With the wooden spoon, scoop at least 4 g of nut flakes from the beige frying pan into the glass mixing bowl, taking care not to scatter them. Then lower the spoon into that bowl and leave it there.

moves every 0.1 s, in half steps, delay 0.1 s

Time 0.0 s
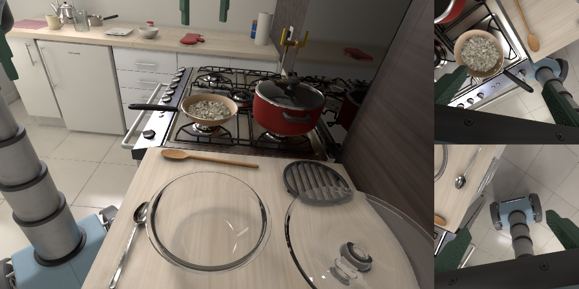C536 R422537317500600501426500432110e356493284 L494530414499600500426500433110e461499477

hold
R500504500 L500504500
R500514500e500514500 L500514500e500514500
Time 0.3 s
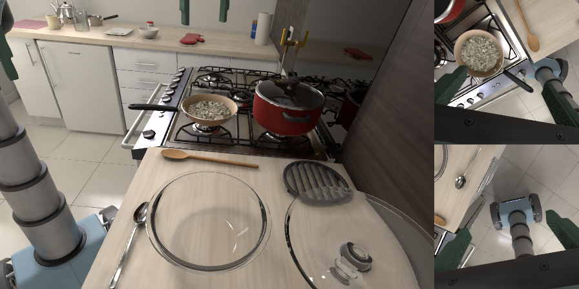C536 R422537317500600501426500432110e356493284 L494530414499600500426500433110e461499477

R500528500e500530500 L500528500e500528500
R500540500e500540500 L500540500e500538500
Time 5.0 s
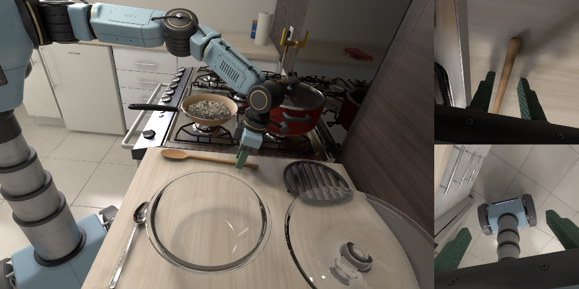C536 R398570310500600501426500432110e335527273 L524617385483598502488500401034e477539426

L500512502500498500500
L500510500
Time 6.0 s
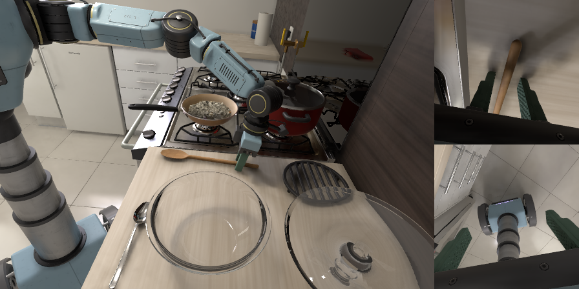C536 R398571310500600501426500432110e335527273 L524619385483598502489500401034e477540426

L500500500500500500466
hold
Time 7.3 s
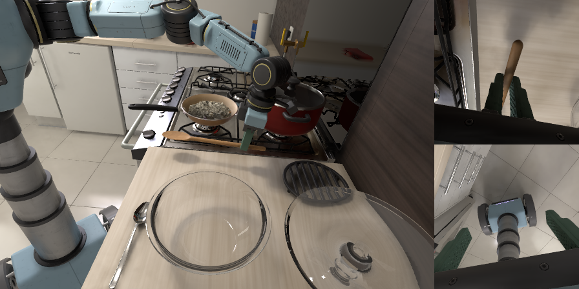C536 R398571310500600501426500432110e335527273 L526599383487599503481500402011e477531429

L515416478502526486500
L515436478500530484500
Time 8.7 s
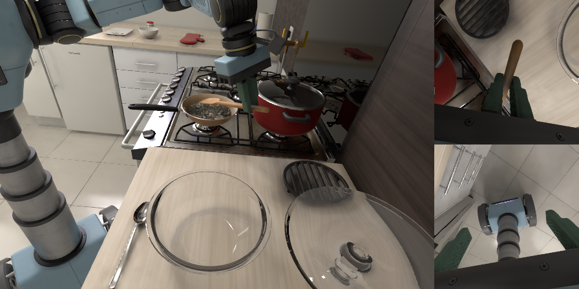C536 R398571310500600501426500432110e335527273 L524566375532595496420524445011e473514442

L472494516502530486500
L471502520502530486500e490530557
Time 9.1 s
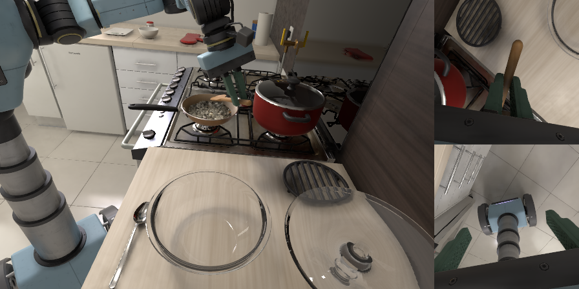C536 R398571310500600501426500432110e335528273 L517566379541590488413535465011e471518454

L468526530500528484500
L474528529502524488500
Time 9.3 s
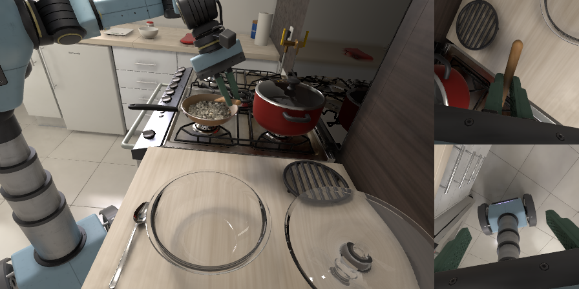C536 R398570310500600501426500432110e335528273 L514568382545588483412540475011e469523461

L481520522501518492500
L491512511501508496500
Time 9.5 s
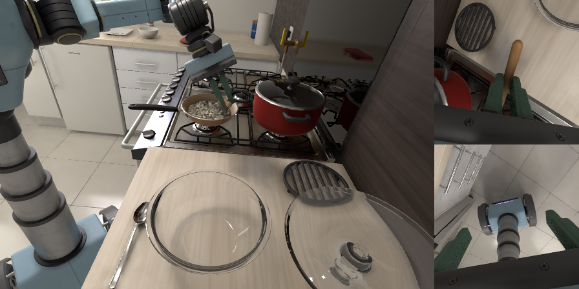C536 R398570310500600501426500432110e335528273 L511571385547586479412544483011e467528467

L497504504500502498500
L500500500
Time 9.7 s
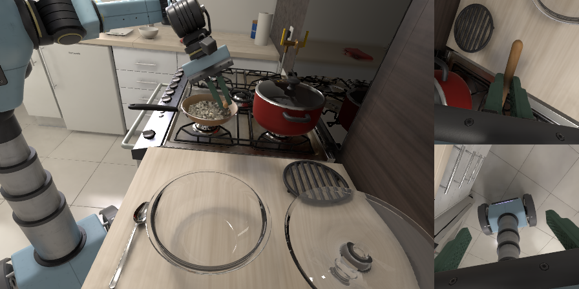C536 R398570310500600501426500432110e335528273 L510572386548585478412545485011e466530470

hold
L500500500500500498500
L501508504499496492500
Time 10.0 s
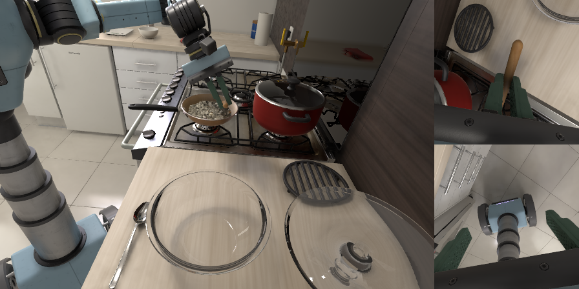C536 R398571310500600501426500432110e335528273 L510572386548585478412545485011e465530470

L505520509498492486500
L507530511497490479500
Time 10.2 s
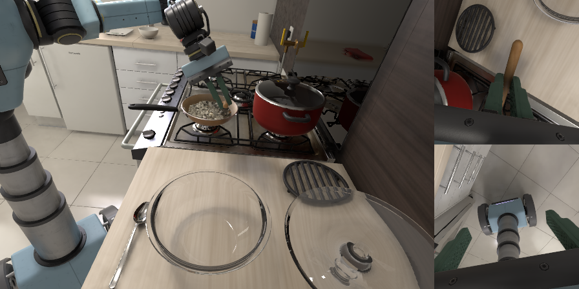C536 R398571310500600501426500432110e335528273 L510573386550584478414548484011e465531471

L504534513495488475500
L496534518495490479500
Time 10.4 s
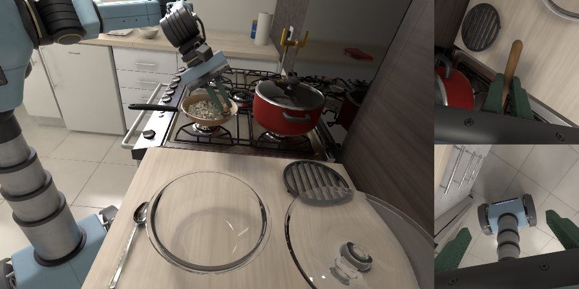C536 R398571310500600501426500432110e335528273 L511576387557579479418554480011e465533472

L487532519496494487500
L484530518
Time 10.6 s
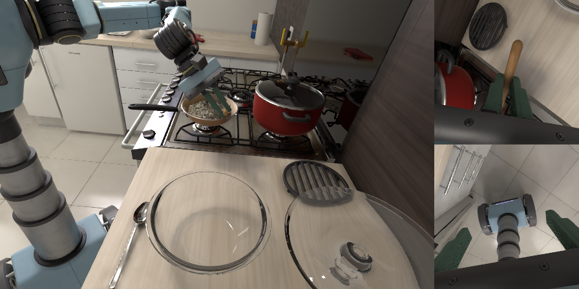C536 R398571310500600501426500432110e335528273 L511580389565574480424560476011e464535474

L480526518501502504500
L474522513503506510500
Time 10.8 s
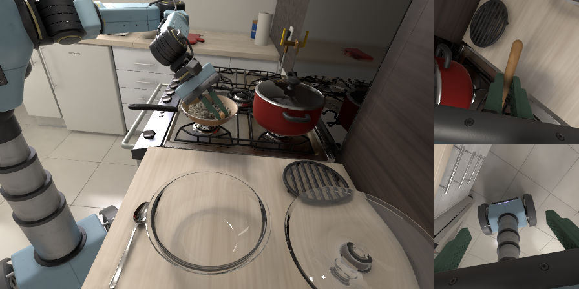C536 R398571310500600501426500432110e335528273 L509583391567572480426562474011e462537476

L471520508504506515500
L469518506504506517500
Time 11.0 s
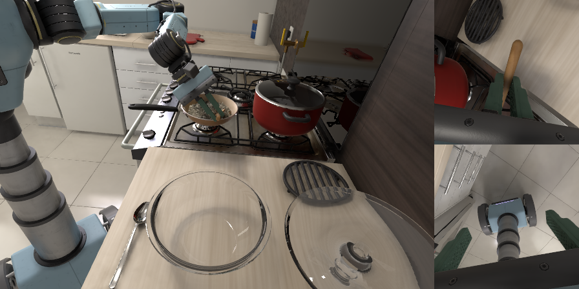C536 R398571310500600501426500432110e335528273 L507585392565573479424560476011e461539478

L469516504504506519500
L469514504503508521500
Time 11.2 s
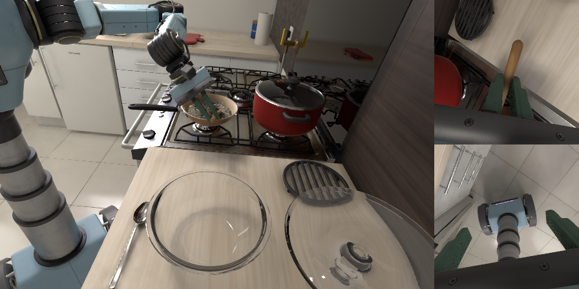C536 R398571310500600501426500432110e335528273 L503587393559578479419555480011e460539479

L469512504503508523500
L469508504501508522500
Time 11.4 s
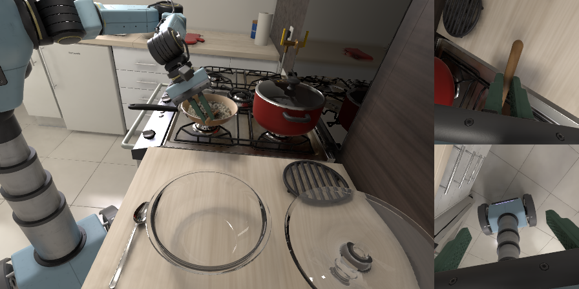C536 R398571310500600501426500432110e335528273 L499589393552583479415550484011e460539479

L471506504499508524500
L471504504499508524500
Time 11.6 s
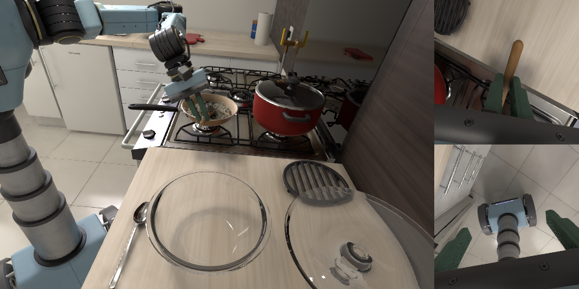C536 R398571310500600501426500432110e335528273 L497589394546586479411545487011e459540480

L473502503499508524500
L475502503499506522500
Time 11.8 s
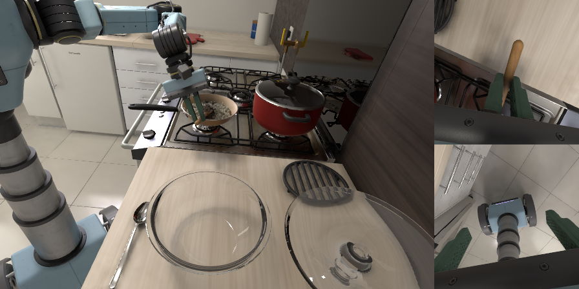C536 R398571310500600501426500432110e335528273 L493590394535591477406535492011e459540480

L478500501501508522500
L484498498503508521500
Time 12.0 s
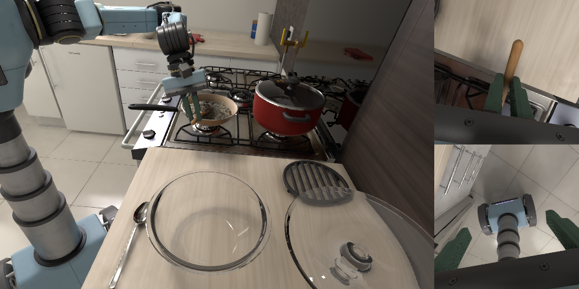C536 R398571310500600501426500432110e335528273 L490590395527593476404526495011e458540481

L490496497506506519500
L492496497506506517500
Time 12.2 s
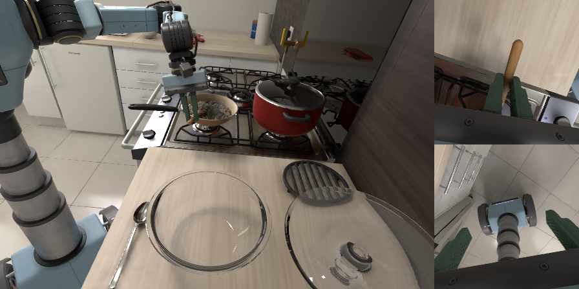C536 R398571310500600501426500432110e335528273 L488590395518595476402518498011e459540480

L492496497506506517500
L492496497508508517500
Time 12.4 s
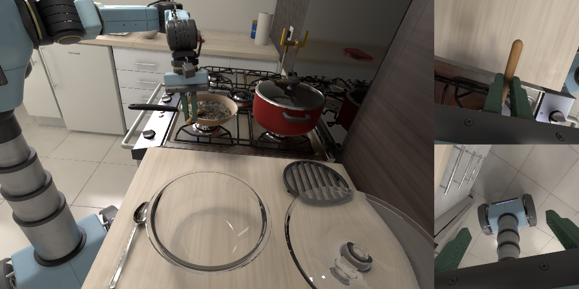C536 R398571310500600501426500432110e335528273 L487590394511597478401512501011e460538478

L495498495512508518500
L501506490520504515500
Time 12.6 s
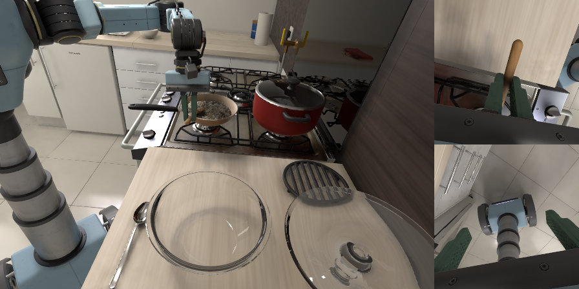C536 R398571310500600501426500432110e335528273 L486589394506598479400507503011e462537476

L508514487527502512500
L510518487531502510500
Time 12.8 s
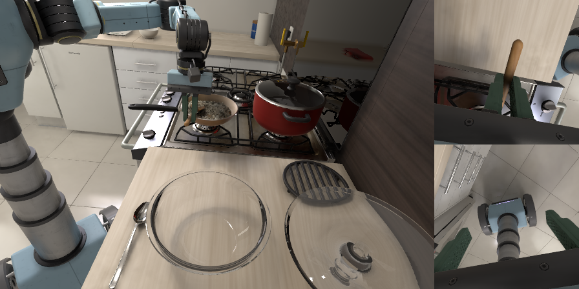C536 R398570310500600501426500432110e335528273 L486590393498599487400499506011e465533471

L509520489533502508500
L509522495533502508500e526470427
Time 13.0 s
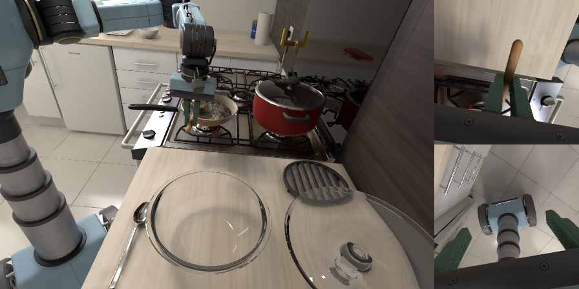C536 R398571310500600501426500432110e335528273 L487592392494600499400494506011e469530463

L508522499531502508500
L506516501525502507500
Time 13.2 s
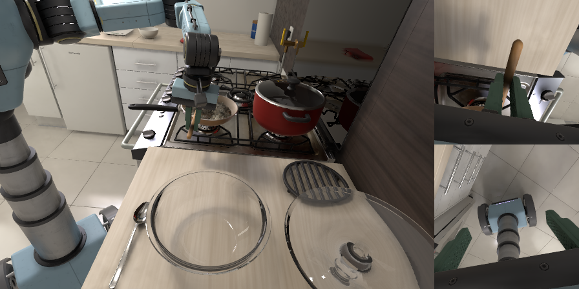C536 R398570310500600501426500432110e335527273 L488594391490599512401489506011e472527455

L504514503520502505500
L502508502512500502500
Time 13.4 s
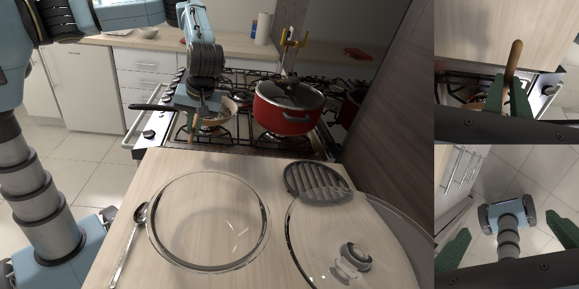C536 R398571310500600501426500432110e335527273 L489596391487597522401486505011e474525448

L500502500504500501500
hold
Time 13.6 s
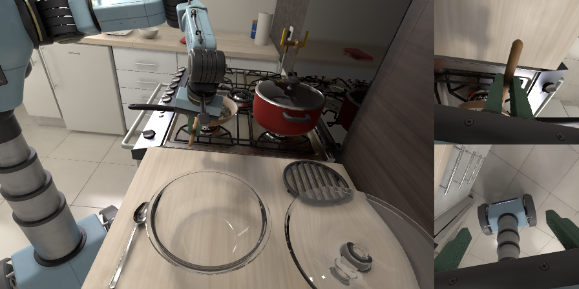C536 R398571310500600501426500432110e335527273 L489597391487595527401485505011e474525445

hold
hold
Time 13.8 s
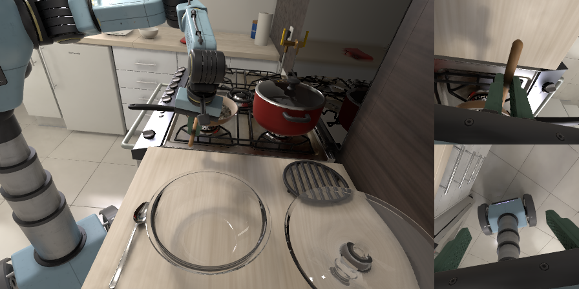C536 R398571310500600501426500432110e335527273 L489597391487595527401485505011e475525445

hold
L495498491500502500500
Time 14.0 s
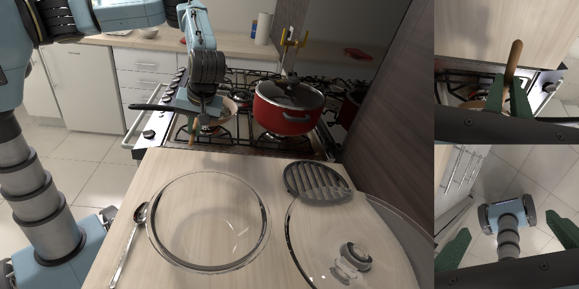C536 R398571310500600501426500432110e335527273 L489597391487595527401485505011e475525445

L491494479500506500500
L483490463500512500500
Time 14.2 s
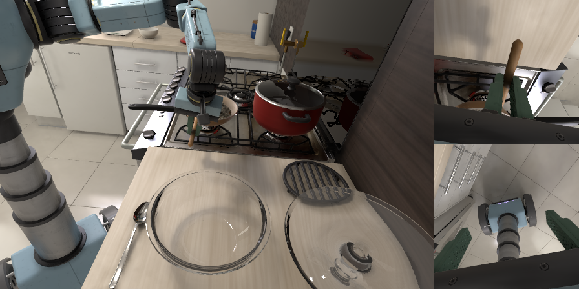C536 R398571310500600501426500432110e335528273 L489597391487595527401485506011e475525445

L476486451500516500500
L471484442500518500500
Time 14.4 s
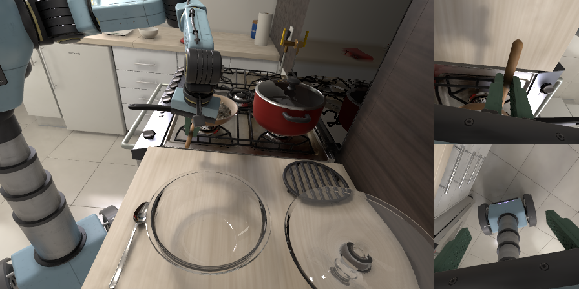C536 R398571310500600501426500432110e335527273 L487596387488596527402485510011e475524442

L470484436500520500500e502482440
L468484435500520502500e498480435
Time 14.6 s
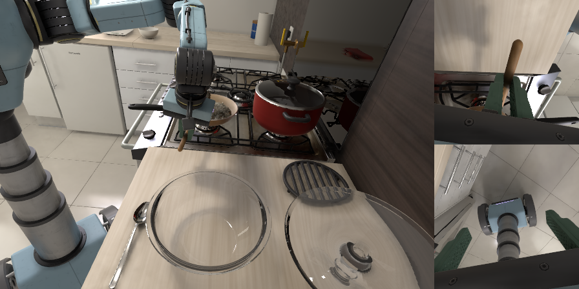C536 R398571310500600501426500432110e335527273 L484594380490596528403485517011e475523436

L466484435500522500500
L466488433500524500500
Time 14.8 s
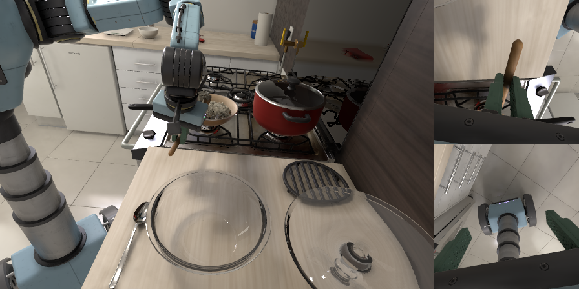C536 R398571310500600501426500432110e335527273 L481592373492595529404484524011e475520429

L465492431500524500500
L465496431500526500500
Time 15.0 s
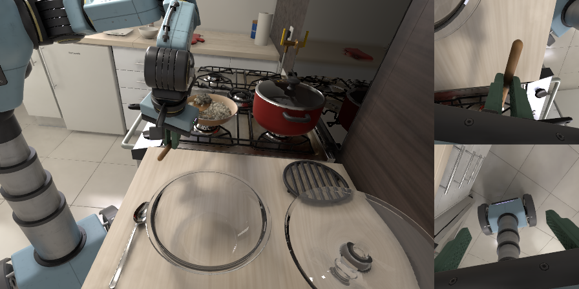C536 R398571310500600501426500432110e335528273 L478591368494595529406485531011e475519422

L465498431500526500500e485494429
L465500431500526500500e481494431
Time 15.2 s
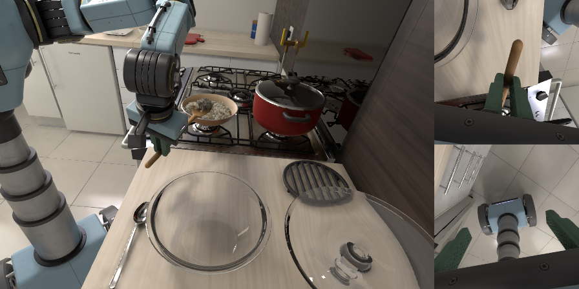C536 R398571310500600501426500432110e335528273 L473590358497595530411484542011e474519414

L466498433500528500500e478496435
L468500437500528500500
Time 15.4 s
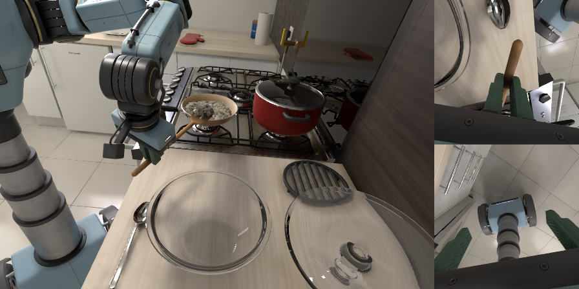C536 R398570310500600501426500432110e335527273 L469590350500595530415484551011e471518406

L470500440500528500500
L471498442498528500500
